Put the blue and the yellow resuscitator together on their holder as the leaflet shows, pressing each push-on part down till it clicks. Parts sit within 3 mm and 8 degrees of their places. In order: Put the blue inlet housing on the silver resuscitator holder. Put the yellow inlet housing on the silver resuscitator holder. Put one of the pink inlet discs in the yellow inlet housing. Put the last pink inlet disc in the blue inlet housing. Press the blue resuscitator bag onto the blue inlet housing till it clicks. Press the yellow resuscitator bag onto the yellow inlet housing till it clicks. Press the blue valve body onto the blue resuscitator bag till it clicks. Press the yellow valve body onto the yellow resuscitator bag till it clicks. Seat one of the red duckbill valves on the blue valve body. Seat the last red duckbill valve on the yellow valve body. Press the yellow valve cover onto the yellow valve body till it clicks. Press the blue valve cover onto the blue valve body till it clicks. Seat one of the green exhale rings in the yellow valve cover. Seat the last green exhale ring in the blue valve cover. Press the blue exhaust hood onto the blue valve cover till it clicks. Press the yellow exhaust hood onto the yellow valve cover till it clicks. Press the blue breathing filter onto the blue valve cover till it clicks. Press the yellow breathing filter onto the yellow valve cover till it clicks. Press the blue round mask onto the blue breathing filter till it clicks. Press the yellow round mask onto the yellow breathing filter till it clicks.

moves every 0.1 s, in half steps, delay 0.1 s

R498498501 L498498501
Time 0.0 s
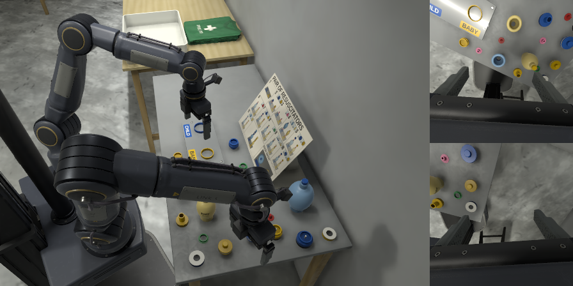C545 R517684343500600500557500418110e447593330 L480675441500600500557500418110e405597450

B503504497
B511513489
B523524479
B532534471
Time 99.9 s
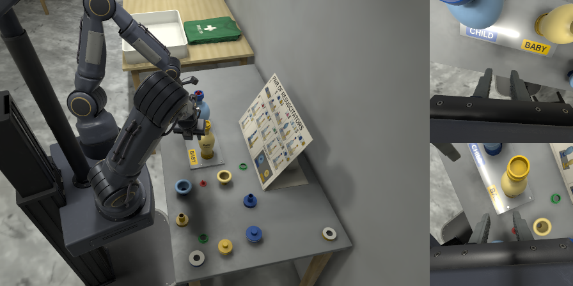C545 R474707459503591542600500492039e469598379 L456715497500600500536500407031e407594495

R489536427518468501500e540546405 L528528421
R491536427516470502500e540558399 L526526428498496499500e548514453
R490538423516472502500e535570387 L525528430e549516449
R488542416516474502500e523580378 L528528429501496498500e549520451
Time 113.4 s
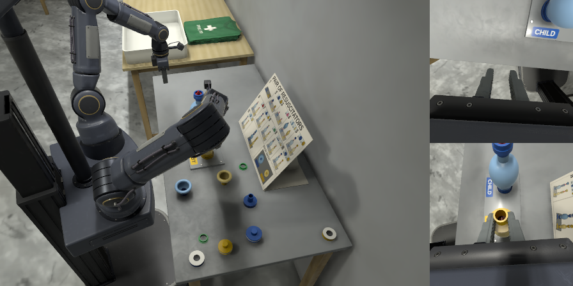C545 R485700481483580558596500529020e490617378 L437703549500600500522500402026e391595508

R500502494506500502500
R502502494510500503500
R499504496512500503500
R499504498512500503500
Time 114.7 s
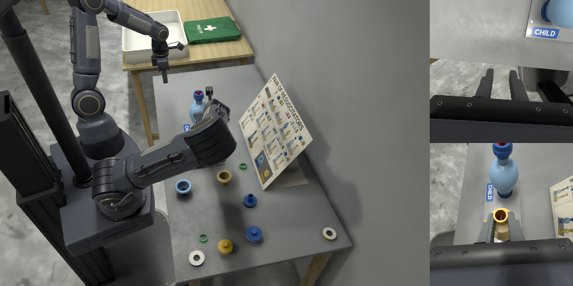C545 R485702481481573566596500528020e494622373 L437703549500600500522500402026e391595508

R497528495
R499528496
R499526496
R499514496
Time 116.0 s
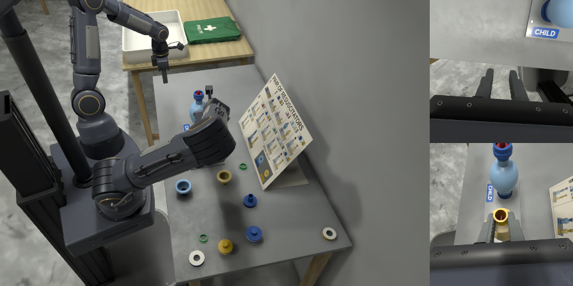C545 R485701481481573566596500528020e493621373 L437703549500600500522500402026e391595508

R499510498
R499506496498500499514
R499502496
hold
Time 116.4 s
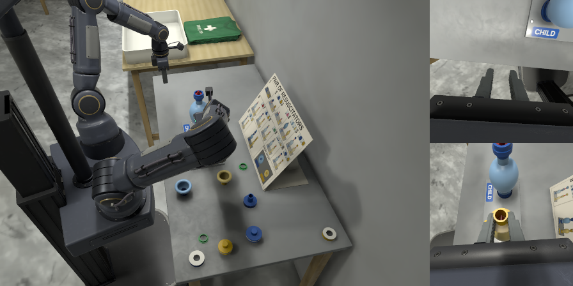C545 R485703481481573566596500528021e494622373 L437703549500600500522500402026e391595508

hold
hold
hold
R498488499
R498474499
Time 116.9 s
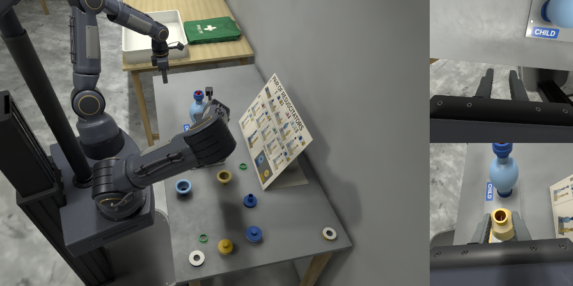C545 R485703480481573565596500528034e494622373 L437703549500600500522500402026e391595508

R498452499
R502440494
R508444486498502499500
R519454474496506499504
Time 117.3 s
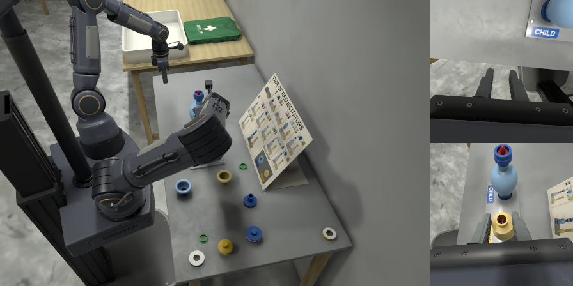C545 R485694480481574565596500528034e490618371 L437703549500600500522500402026e391595508

R532472457492514500500e474480466
R545488440488520499500
R552512429482524497500
R555530428478528496500
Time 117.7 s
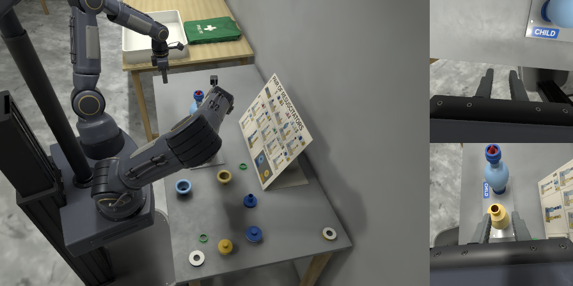C545 R492688472487577562598500520038e484613364 L437703549500600500522500402026e391596508

R550544431478530498500
R544548437478530498500
R540550443477532500500
R535550449477532500500
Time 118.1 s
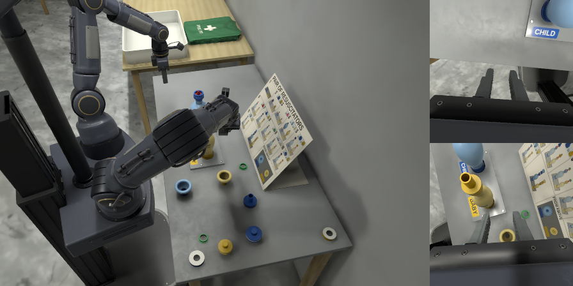C545 R503696458500586551600500498038e479608364 L437703549500600500522500402026e391596508

R532550453479530502500
R529548454478530504500
R529546456478532506500
R527546455478532506500
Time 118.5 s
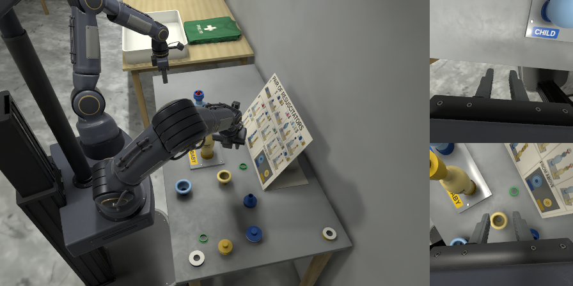C545 R510707448508593536597501476038e478606369 L437703549500600500522500402026e391596508

R527546455479530507500
R527544455479530507500
R528548452481530509500
R531554448480532511500
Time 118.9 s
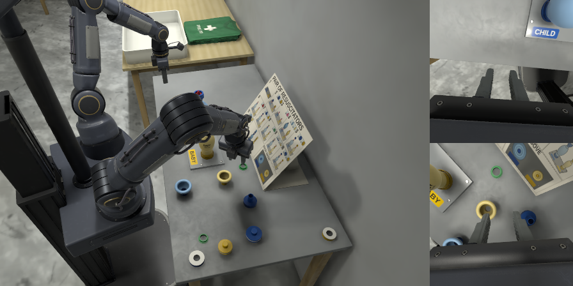C545 R516717439509598519589500455038e481608376 L437703549500600500522500402026e391596508

R535564441482530512500
R537570440485526510500
R534564445487520509500
R529554454490516506500
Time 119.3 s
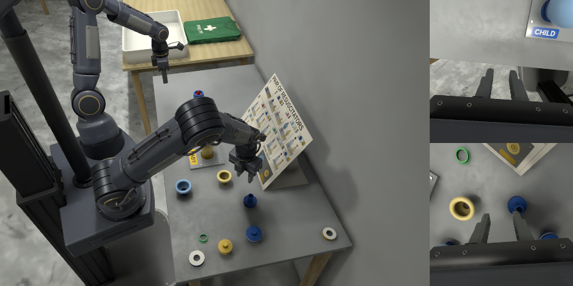C545 R523730428503600505578500437038e489615380 L437703549500600500522500402026e391596508

R519536468495508503500
R512522478498504501500
R505508489
hold
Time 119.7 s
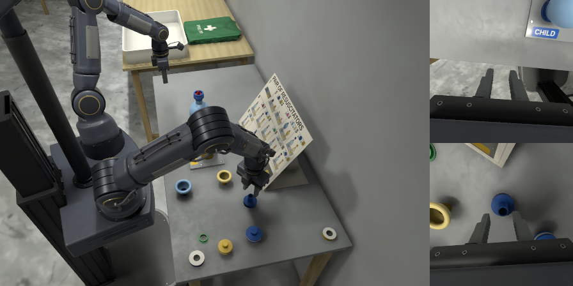C545 R528739420500600500573500431038e494621381 L437703549500600500522500402026e391595508

hold
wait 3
R498498501
hold
hold
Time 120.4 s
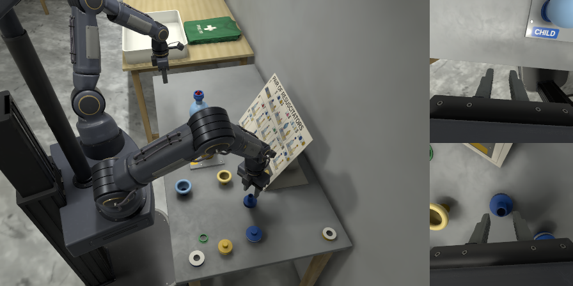C545 R528739420500600500573500431038e494622381 L437703549500600500522500402026e391595508

hold
R501508498
R500518500
R498532499
R499540498e520530503
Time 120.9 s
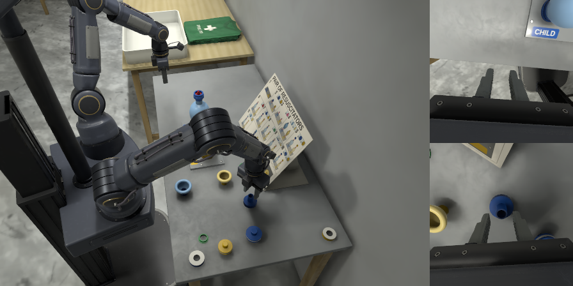C545 R529742420500600500573500431038e495623382 L437703549500600500522500402026e391596508

R499542498e520530503
R499536498
R498524499
R498514499
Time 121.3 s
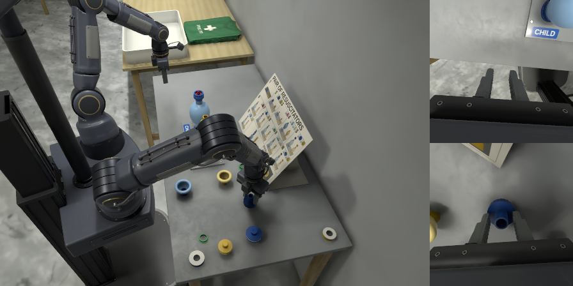C545 R528750420500600500573500431038e498628383 L437703549500600500522500402026e391595508

hold
R500500500
R498500499500500500470
hold
hold
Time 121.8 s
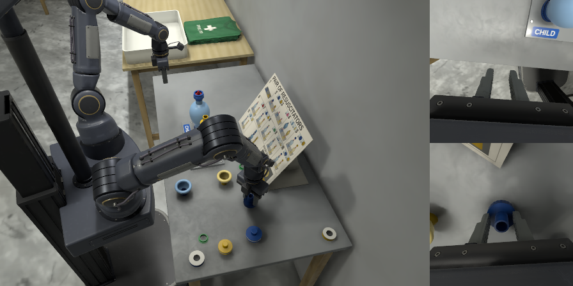C545 R528751420500600499573500431038e499630384 L437703549500600500522500402026e391595508

hold
hold
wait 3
R500486500
R498470501
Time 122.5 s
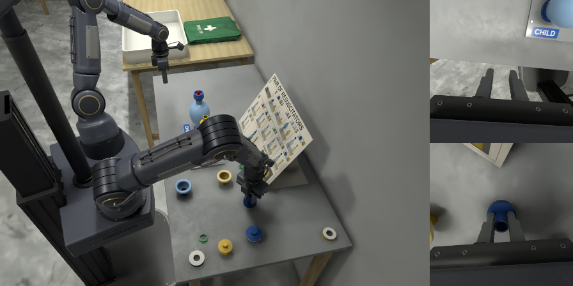C545 R528751420500600499573500431021e499630384 L437703549500600500522500402026e391595508

R493446511
R487428524
R480420544
R471420561502500499500
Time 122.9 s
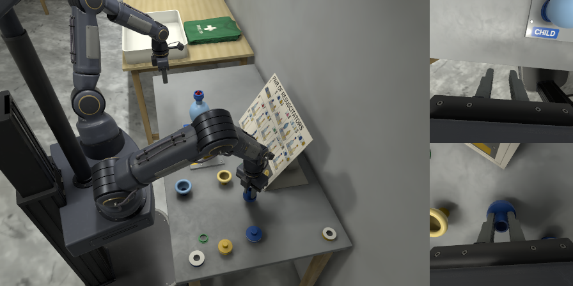C545 R527741423500600500573500431021e495623383 L437703549500600500522500402026e391595508

R465424574
R463430577
R461436583
R461440583502500499500
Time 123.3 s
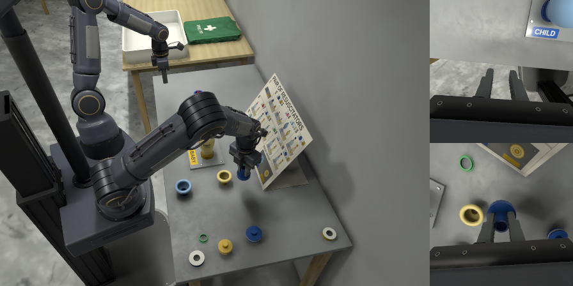C545 R521726437501600501573500431021e488615388 L437703549500600500522500402026e391595508

R458442586
R458444586502500499500
R458444586502500499500
R458442586
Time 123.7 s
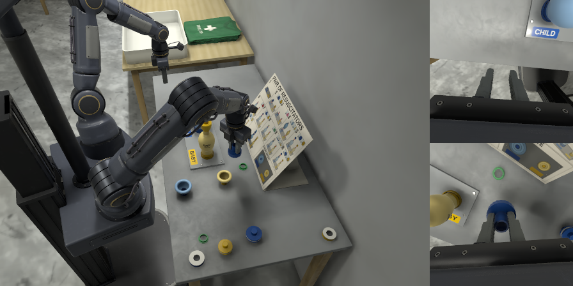C545 R512714455502600502573500431021e483611395 L437703549500600500522500402026e391595508

R457440584502500499500e481496538
R457438584503500497500e481496538
R458438580503500497500
R458440580503500497500
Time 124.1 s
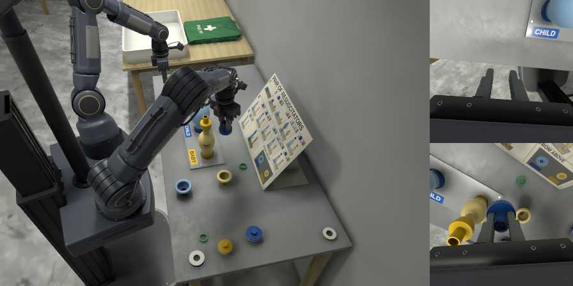C545 R504701473503600503573500431021e478609404 L437703549500600500522500402026e391595508

R455440581
R453442582502500499500
R448450585502500499500
R450460584503500497500
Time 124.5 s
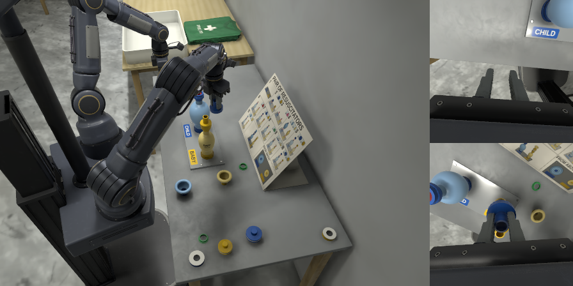C545 R494689490505600504573500431021e473609414 L437703549500600500522500402026e391595508

R447468589503500497500
R447480589
R448498583502500499500
R456514569
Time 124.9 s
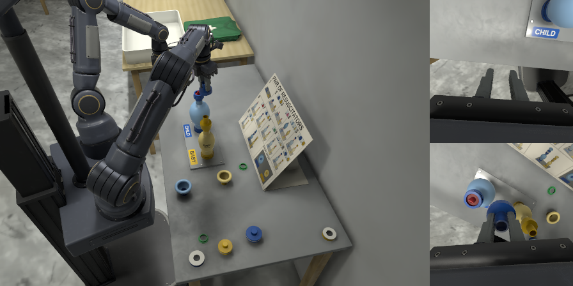C545 R483683509506600506572499431021e466614429 L437703549500600500522500402026e391595508

R470528550
R481536530502500499500
R490534514
R495524503
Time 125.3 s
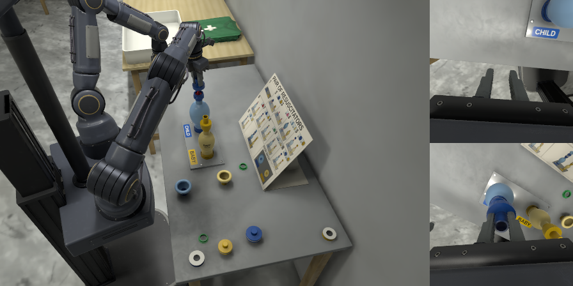C545 R477688520507600506572499431021e461621439 L437703549500600500522500402026e391595508

R499510498
hold
hold
R499498498
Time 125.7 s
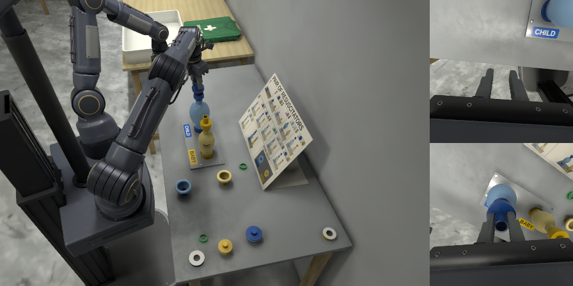C545 R476691521507600507572500431021e461622440 L437703549500600500522500402026e391595508

hold
hold
R499498496
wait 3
R499508496
R497516495
R497518495499500502500
R499512496
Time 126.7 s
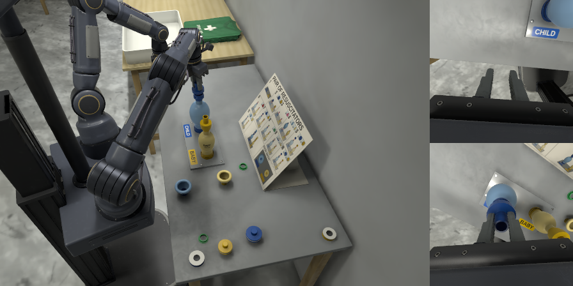C545 R476693521507600507572499431021e462622440 L437703549500600500522500402026e391595508

R499508496
R499504498
R500502500
R504500501
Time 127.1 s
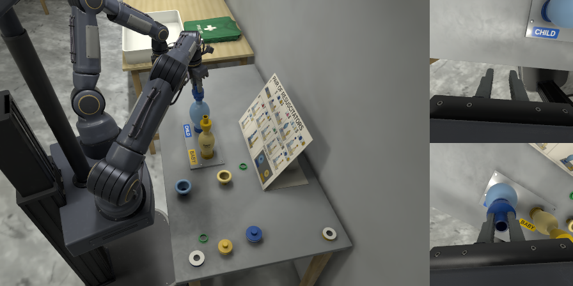C545 R476695521506600507572500431021e462623440 L437703549500600500522500402026e391595508

R504502499497500503500
R502504499494500507500
R499504498492500508500
R499504498490500508500
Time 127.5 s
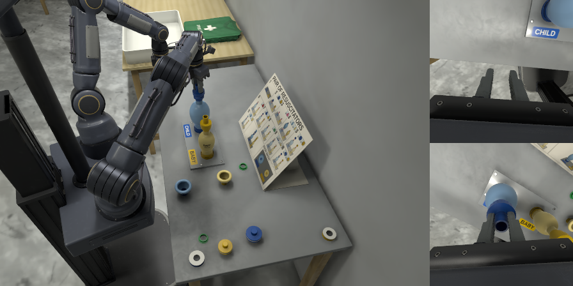C545 R477696521504600504572500431021e463625442 L437703549500600500522500402026e391595508

R499502498494500507500
hold
R499496498500500500500
hold
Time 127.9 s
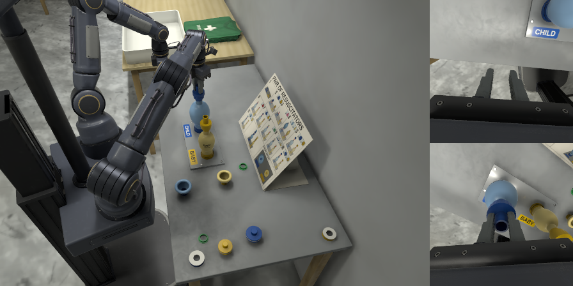C545 R477697521499600500572500431021e463629444 L437703549500600500522500402026e391595508

hold
R499504496
R499508496
R499514496
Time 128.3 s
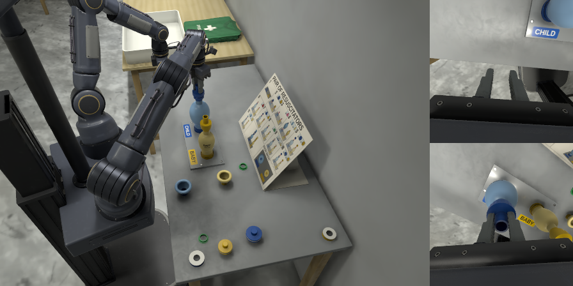C545 R476697521500600499573500431021e462629445 L437703549500600500522500402026e391595508

R499516498
R499524498
R499528496
R499530496
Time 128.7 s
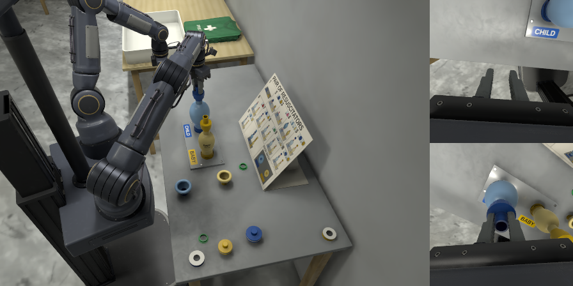C545 R476698521500600500572500431021e463629445 L437703549500600500522500402026e391595508

R499526496
R499514496
R497500495
R497492495
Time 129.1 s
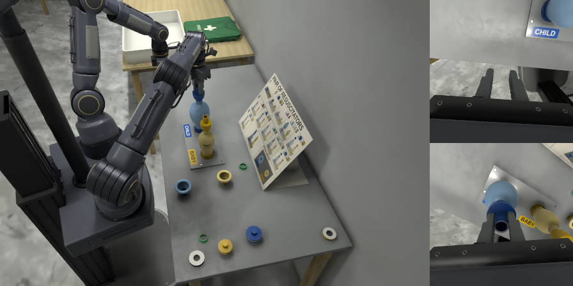C545 R477698521500600500572500431021e463630445 L437703549500600500522500402026e391595508

R497486495
R497484495
hold
hold
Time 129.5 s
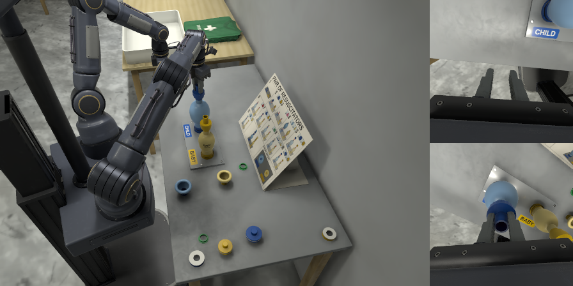C545 R476697521500600500572500431021e462629444 L437703549500600500522500402026e391595508

hold
R499502496
R499508496
R499510496
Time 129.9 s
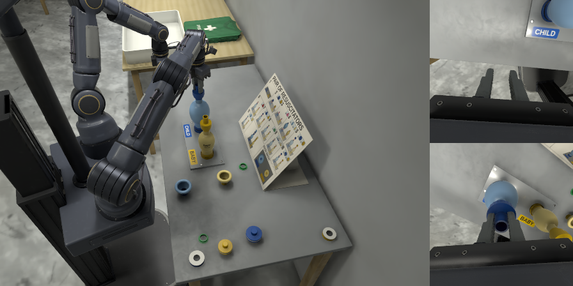C545 R476697521500600500573500431021e462629444 L437703549500600500522500402026e391595508

R499506496499500502514
hold
hold
hold
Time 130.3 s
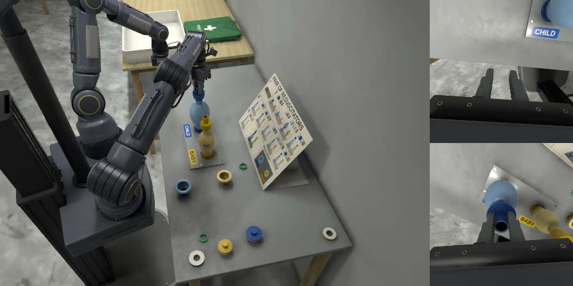C545 R477698521500600500572500431026e463629444 L437703549500600500522500402026e391595508

hold
hold
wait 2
R499488498
R499472498
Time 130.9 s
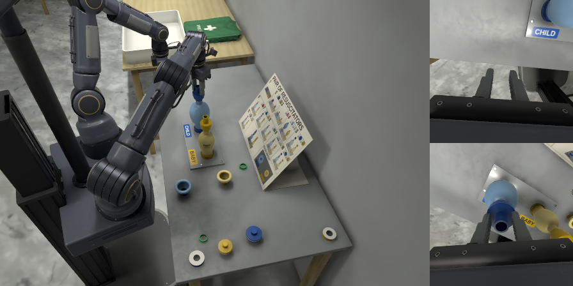C545 R476698521499600500572500431035e463629445 L437703549500600500522500402026e391595508

R499448496
R500436492
R502440478e503478482
R502452461500502500511e512464464
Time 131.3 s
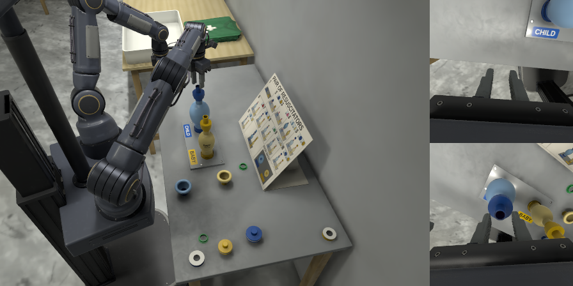C545 R477688520499600500572500431035e462627444 L437703549500600500522500402026e391595508

R506466433500504500500e521442437
R508482411500506500500e524432418
R508498394500506500500e524434405
R508512388500506500500e519444406
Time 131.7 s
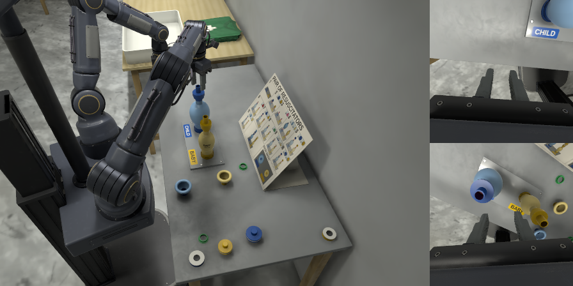C545 R478682506500600500570500429046e465616431 L437703549500600500522500402026e391595508

R508524386498506499500e514452409
R508534388498508499500
R507540392500508500500
R506546394500508500500
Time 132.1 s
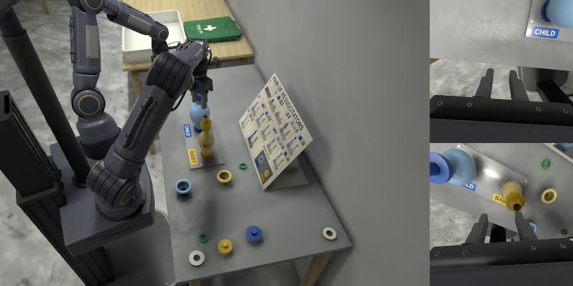C545 R480688483500600500567500425046e468605412 L437703549500600500522500402026e391595508

R507550392500508500500
R506552394499508502500
R505552398499508502500
R503556397498510499500
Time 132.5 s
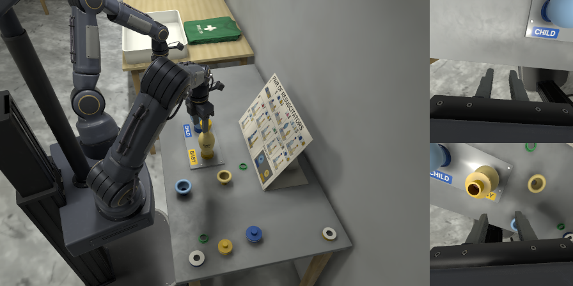C545 R481699462500600500562500422046e468600397 L437703549500600500522500402026e391595508

R502556401498510499500
R503556399500510500500
R503554399500510500500
R503554399500510500500
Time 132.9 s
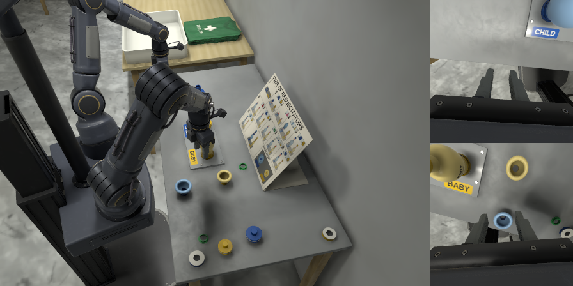C545 R482711441500600500557500418046e468598387 L437703549500600500522500402026e391595508

R501556397500510500500
R503554399500508500500
R502554401500508500500
R503554399500508500500
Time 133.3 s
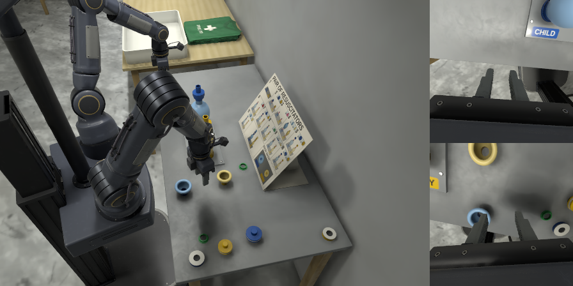C545 R483722420500600500551501414046e468598380 L437703549500600500522500402026e391595508

R501556399498506499500e522516479
R500558401498506499500e531522486
R502560403
R502560407501504498500
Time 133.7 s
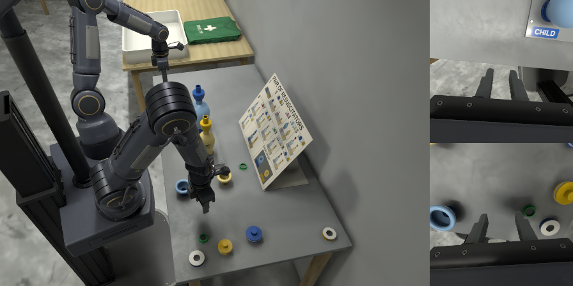C545 R484735400499600500547500412046e473602376 L437703549500600500522500402026e391596508

R501556419501504498500
R501548434
R502532455498502499500
R502518471
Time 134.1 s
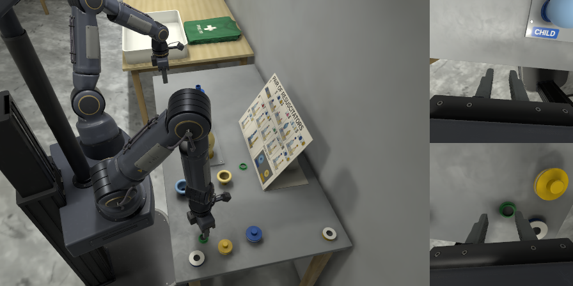C545 R484746384500600501545501411046e482608379 L437703549500600500522500402026e391595508

R502506486
hold
hold
R498500499
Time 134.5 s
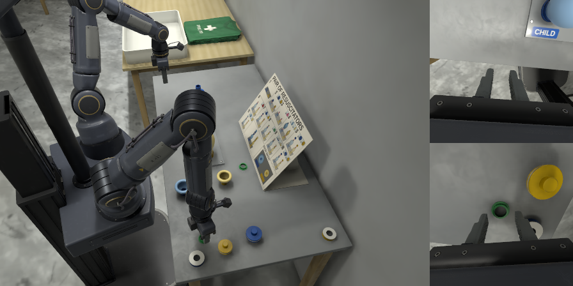C545 R485748382500600500545500411046e485611382 L437703549500600500522500402026e391595508

hold
hold
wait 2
R498500501
hold
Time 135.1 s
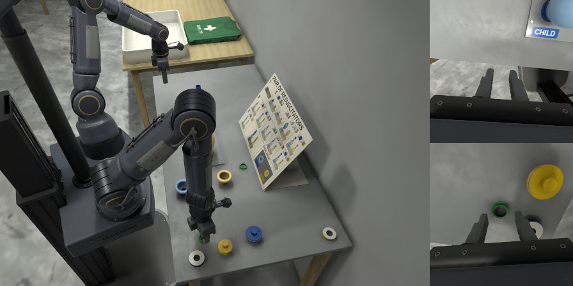C545 R485748382500600500545500410046e485611382 L437703549500600500522500402026e391595508

R498500501
hold
hold
hold
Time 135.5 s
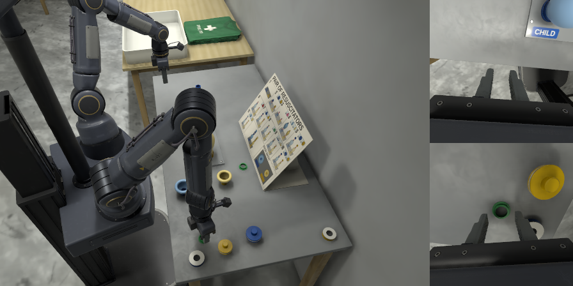C545 R484748382500600500545500410046e485611383 L437703549500600500522500402026e391595508

R498508499
R498516499
R500524500
R501528498
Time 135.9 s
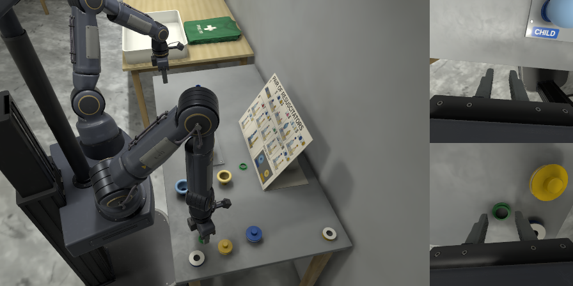C545 R484750382500600500545500410046e486613387 L437703549500600500522500402026e391595508

R501524498
R499514498
hold
hold
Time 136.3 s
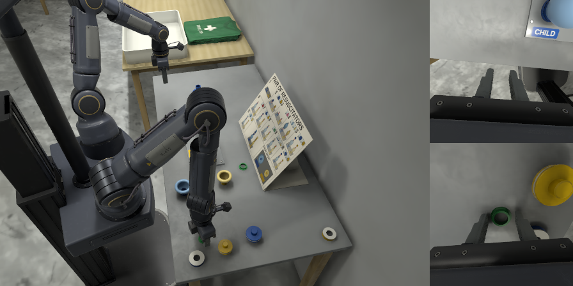C545 R485755382500600500545500411046e490619395 L437703549500600500522500402026e391595508

R498500499
R498500499500500500470
hold
hold
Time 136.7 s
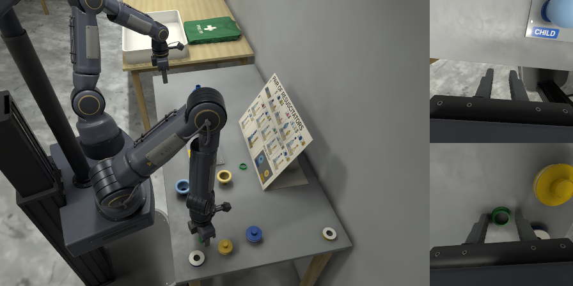C545 R484755382500600500545500411046e490619396 L437703549500600500522500402026e391595508

hold
hold
hold
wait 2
R498488499
